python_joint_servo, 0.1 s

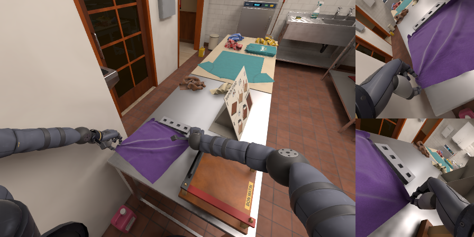R joints 66 2 -107 60 21 -51 91, 633 58 25, 17 1 -99, 98 11 17, 0, tips 13 43 125, 20 51 126, 6 45 63, -10 43 56, -22 42 51. L joints 68 73 -112 84 95 -10 -10, 495 461 24, 0 0 -100, -96 27 0, 17, tips 15 -25 124, 15 -69 125, 6 -44 74, -10 -40 66, -22 -40 60. Torso joints 802. Base. Head 14 45. Camera 129 20 696, 69 17 -71, 24 -97 0
right.servo_j([1.148, 0.027, -1.867, 1.055, 0.375, -0.887, 1.584])
right.gripper.move(0.000)
right.move_thumb(0.013, 0.043, 0.125)
right.move_index(0.020, 0.051, 0.126)
right.move_middle(0.006, 0.045, 0.063)
right.move_ring(-0.010, 0.043, 0.056)
right.move_little(-0.022, 0.042, 0.051)
left.servo_j([1.187, 1.273, -1.952, 1.462, 1.660, -0.168, -0.172])
left.gripper.move(0.017)
left.move_thumb(0.015, -0.025, 0.124)
left.move_index(0.015, -0.069, 0.125)
left.move_middle(0.006, -0.044, 0.074)
left.move_ring(-0.010, -0.040, 0.066)
left.move_little(-0.022, -0.040, 0.060)
torso.move(0.802)
base.move(0.000, 0.000, 0.000)
head.move(0.245, 0.784)

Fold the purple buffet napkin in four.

right.servo_j([1.148, 0.027, -1.867, 1.056, 0.375, -0.888, 1.584])
right.move_thumb(0.016, 0.056, 0.120)
right.move_index(0.019, 0.037, 0.120)
right.move_ring(-0.011, 0.043, 0.055)
left.servo_j([1.207, 1.283, -1.951, 1.476, 1.636, -0.188, -0.148])
left.move_thumb(0.015, -0.024, 0.124)
